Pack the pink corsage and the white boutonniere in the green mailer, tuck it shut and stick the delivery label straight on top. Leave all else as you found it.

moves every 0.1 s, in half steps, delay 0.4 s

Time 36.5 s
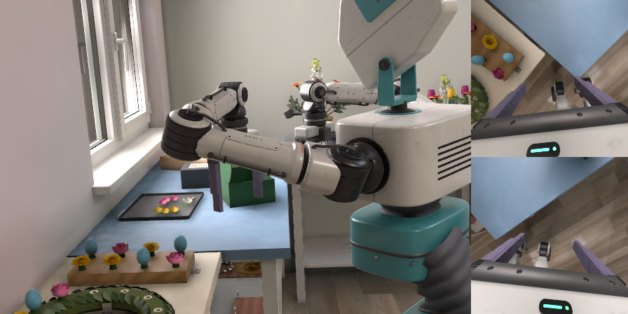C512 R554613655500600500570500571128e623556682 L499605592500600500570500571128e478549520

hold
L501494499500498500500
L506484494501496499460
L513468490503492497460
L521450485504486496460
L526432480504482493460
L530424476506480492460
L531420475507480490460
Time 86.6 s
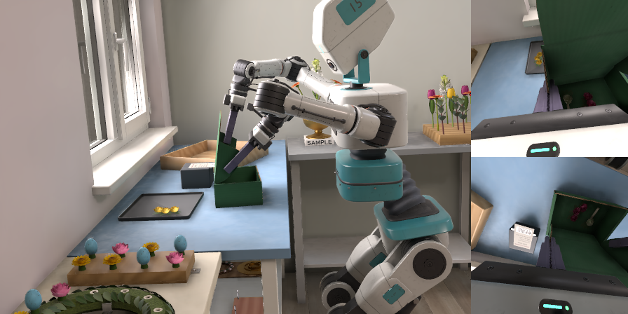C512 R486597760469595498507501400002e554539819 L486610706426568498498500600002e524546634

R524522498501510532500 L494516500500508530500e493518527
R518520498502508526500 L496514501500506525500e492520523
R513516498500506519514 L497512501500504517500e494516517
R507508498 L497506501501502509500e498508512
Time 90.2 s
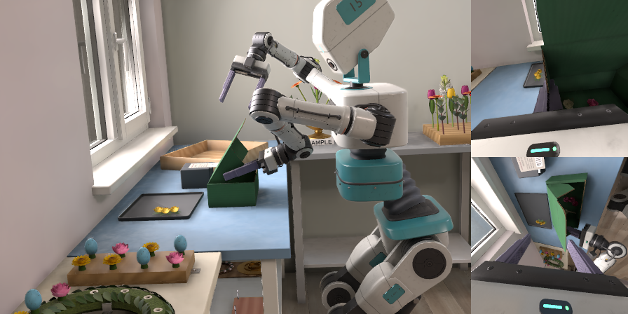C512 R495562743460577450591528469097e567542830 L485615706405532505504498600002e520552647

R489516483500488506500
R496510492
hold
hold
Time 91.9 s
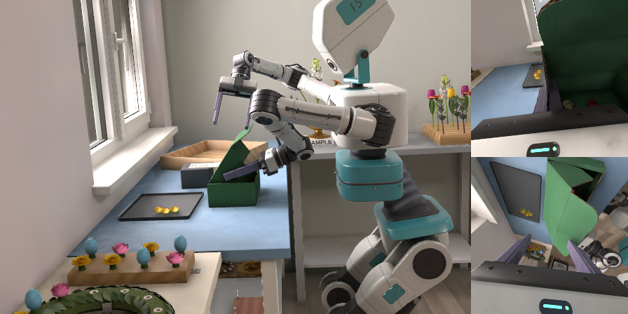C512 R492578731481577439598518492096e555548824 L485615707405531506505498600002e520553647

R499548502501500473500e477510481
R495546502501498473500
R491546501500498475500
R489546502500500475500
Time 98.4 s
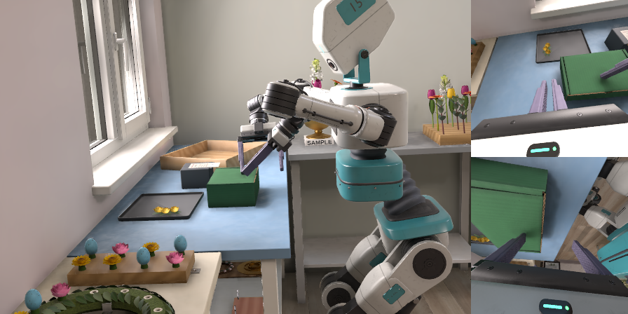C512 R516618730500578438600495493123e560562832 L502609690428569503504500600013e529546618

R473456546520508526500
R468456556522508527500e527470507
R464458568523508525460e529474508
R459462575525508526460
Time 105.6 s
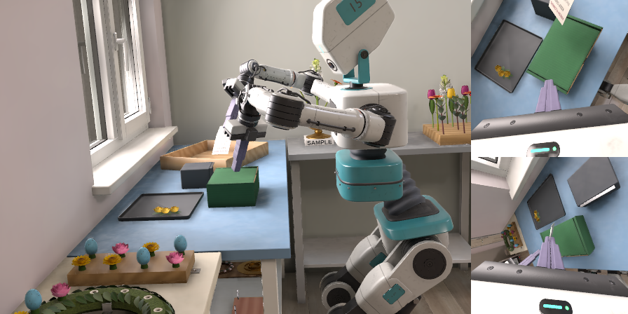C512 R487584757466572439548569554000e572556837 L494609704474591532586507550000e530552610

R510526459483470511500 L492498516506534496500e492512510
R509532456483472511500 L492498516507534498500
R507534456483476513500 L492498516507532498500
R506532460483480511500e482522492 L491498514507528498500
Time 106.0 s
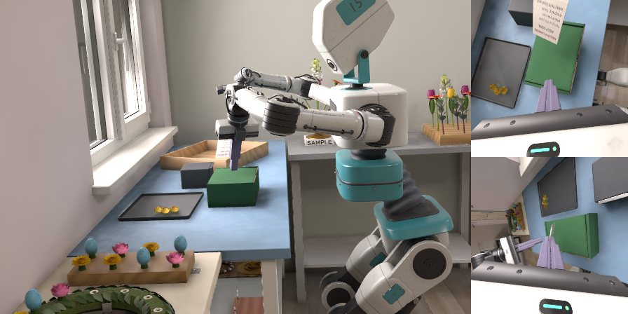C512 R490587750478564426529577558000e569560837 L492609708487591538597503525000e528556612

R504524472488484509500e484518492 L494498511506520500500
R502514482492490506500e487512493 L496498505504512501500
R503508492e498506499 L499498502502506501500
hold
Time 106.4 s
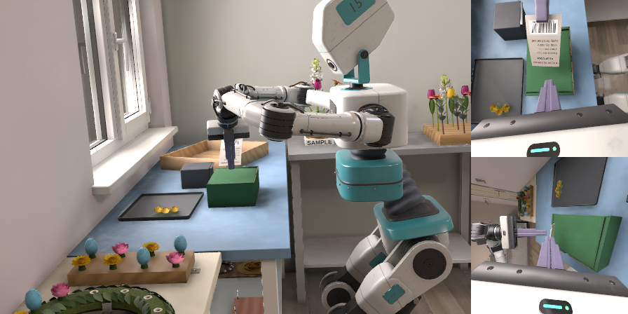C512 R491594741489552415510586551000e564567835 L490608712500589545600500500000e526559616

hold
hold
R499510502
R499524502502498501500
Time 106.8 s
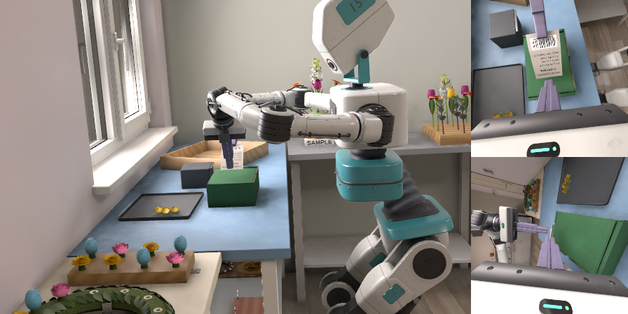C512 R492597737493547412504588546000e562569834 L490608713504588547600500492000e525561617

R498536506
R497542508500498500500 L499502502
R499544515 L500506513
R502542520 L502512524
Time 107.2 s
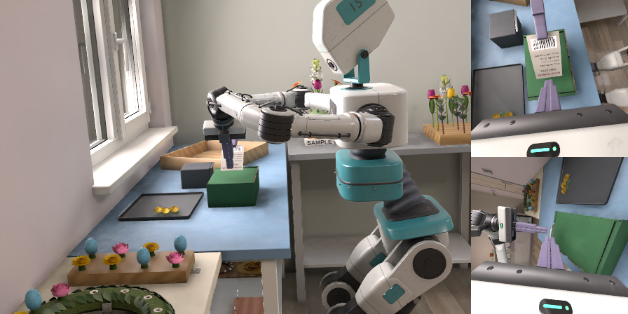C512 R492598738493547412504588547000e562570834 L490608713504588547600500492000e525561617

R501542522 L504520531
R502542518 L503526535
R502536511 L501532532
R500526506 L502536526
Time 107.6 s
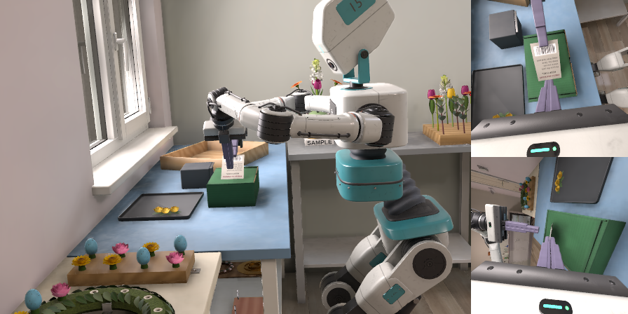C512 R492608740494547412503588547000e562573834 L490609715504588547600500492000e524562618

R499514504 L501536515
R499504502500500500515 L502530507
R500496500 L501516503
R501494498
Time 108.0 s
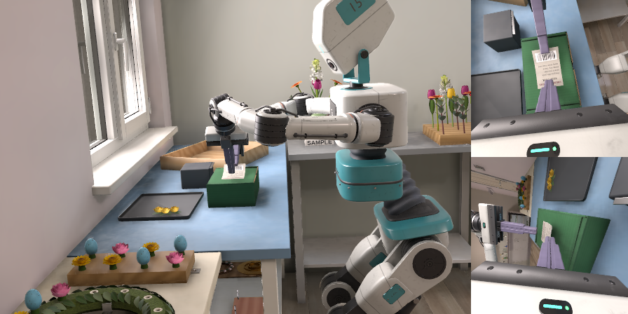C512 R492616743494547412503588547000e564577835 L490615722504588547600500492000e522564623

R499492497
R499492502 L500512500
R499498515 L500512500498498499500
R502500526500500500500
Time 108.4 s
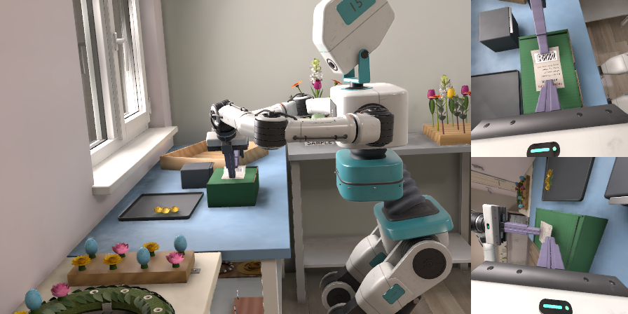C512 R492617744493548412503588548000e564577835 L491619723503588547600500492000e522567624

R503502533e513494507
R503500541e514492509
R504502554e519502511 Le500502500
R503504565e522520510
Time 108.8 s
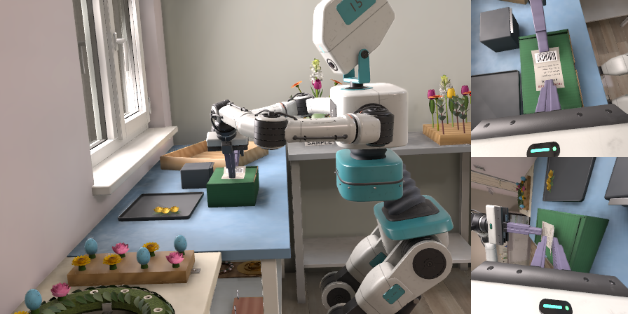C512 R492616745494547412503588547015e564577835 L491619723503588547600501493000e521567625

R505506570e525538507
R505514565e520548503
R503534541e514552496
R499548508e503554491
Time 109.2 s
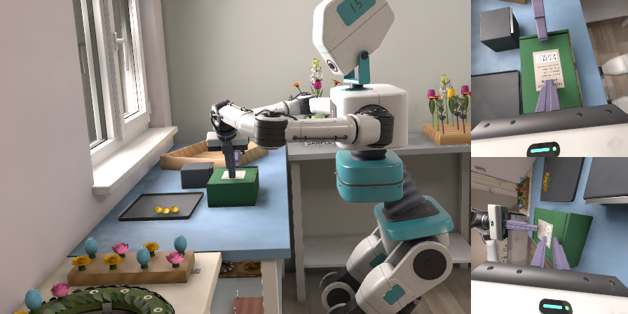C512 R493616756493547412503588547015e568577837 L491619723503588547600500493000e522566625

R498544493e501542490 L501512509
R498528487e498524493 L501512522
R499514491e497508497 L503512535
Re499506497 L506512551
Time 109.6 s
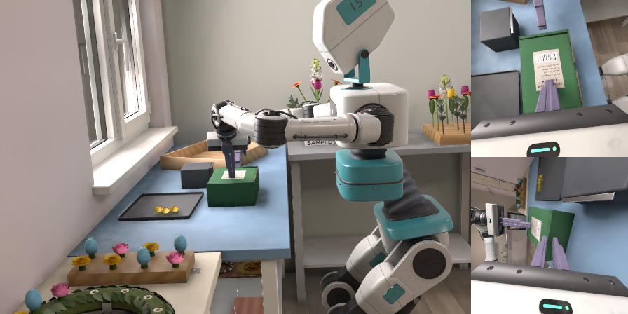C512 R494621767494547412503588547015e572586838 L491619724503588547600501493000e522566625

L506512555
L506512555
L508512556
L507512558
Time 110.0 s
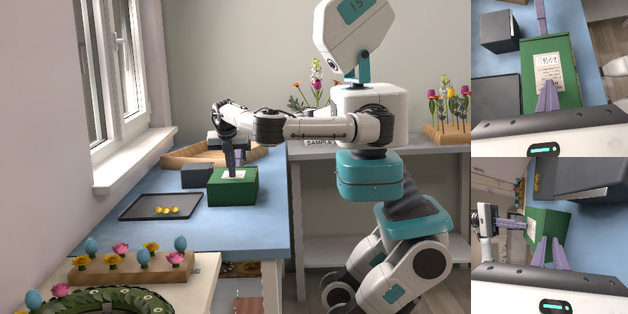C512 R494625766493546412503589546016e572592836 L491619728503589546600501493000e521565628

L507512558
L508512556
L505512546e499500538
L506512538
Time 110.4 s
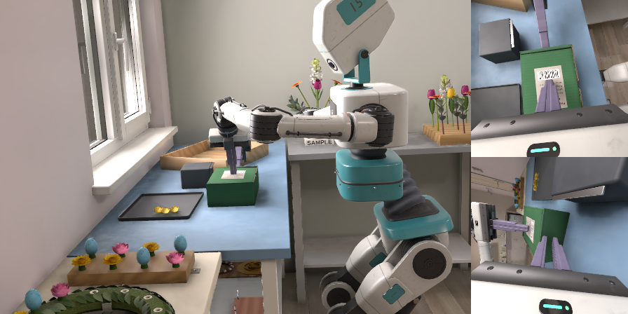C512 R494626766493547412503588547015e573593836 L491619739503589546600501493000e519565638

L504512525
hold
hold
hold
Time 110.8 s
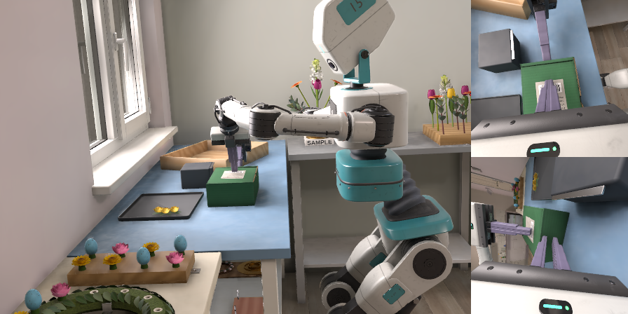C512 R494626766493547412503588547015e573593836 L492619748503589545600501493000e518564647

R499500502 L504500506503502499500
R502498513500500500540 L503484503503502499540
R502484530500500500540e504500501 L498458487503500499540
R504468544500500500540e506498502 L497436465502500501540
R502454543500500500540 L496436450500500500540
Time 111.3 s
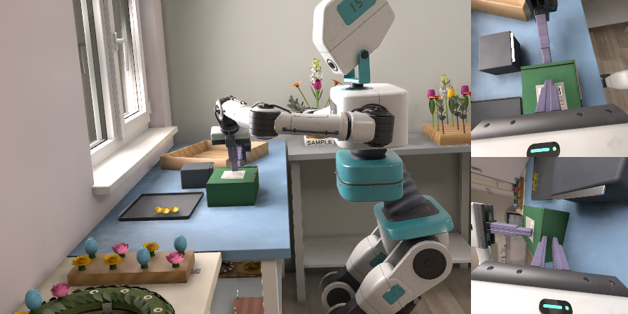C512 R494626766493547412503588547015e573593836 L492619749502589546600501493000e518564649

R502444537500500500520 L495446441500500500533
R503440529 L495454435
R503442522 L493462434
R502458513 L496472450
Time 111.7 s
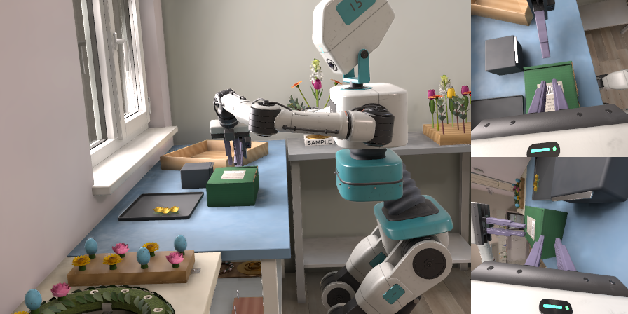C512 R494623772493547412503588547040e574593837 L492611746503588547600501493027e519560646

R500476506 L499486468e506492477
R499488504 L499494485e503492491
L499498496e500498500
Le499498502
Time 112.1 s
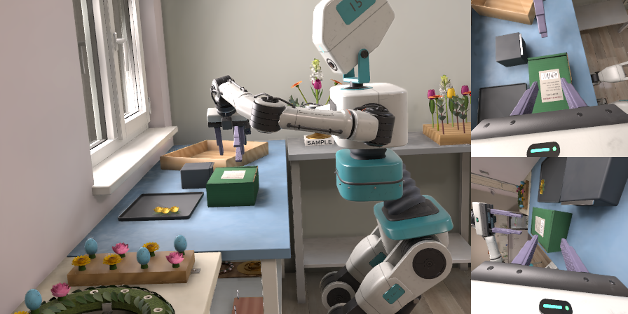C512 R495610779493547412503588547060e574589838 L491600732503588547600501493060e521557634

hold
hold
hold
hold
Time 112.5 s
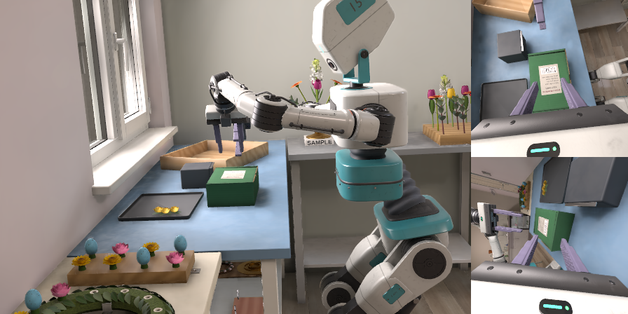C512 R495606780493547412503588547060e573588838 L491598728503588547600501493060e521556631

hold
hold
hold
hold
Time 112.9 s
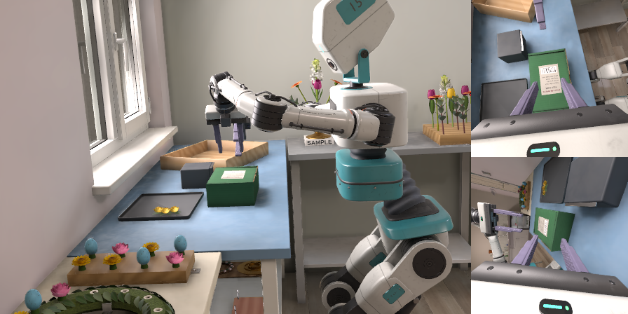C512 R495606780493547412503588547060e573588838 L491598728503588547600501493060e521556631

hold
hold
hold
hold
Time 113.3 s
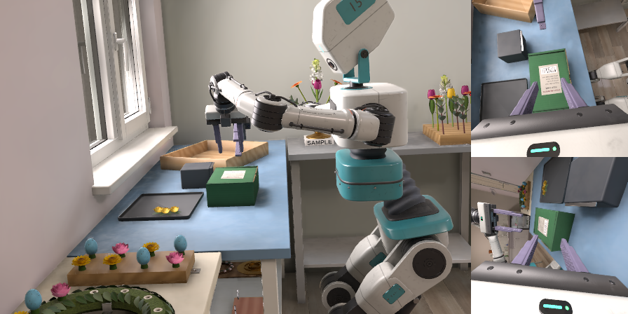C512 R495606780493547412503588547060e573588838 L491598728503588547600501493060e521556631

done
